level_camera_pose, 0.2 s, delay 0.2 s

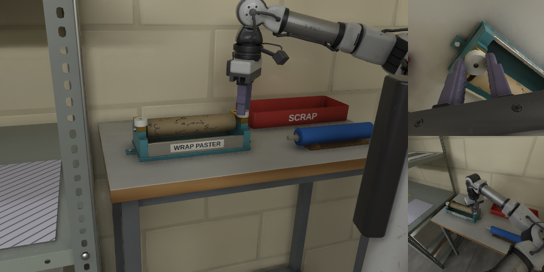R 103 251 865, -1 100 0, -37 -1 -93, 26. Camera 350, 1 35 94, 100 -3 0
R526563466499600500463499407026

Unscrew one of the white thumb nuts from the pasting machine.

R526562467499600500453499412037
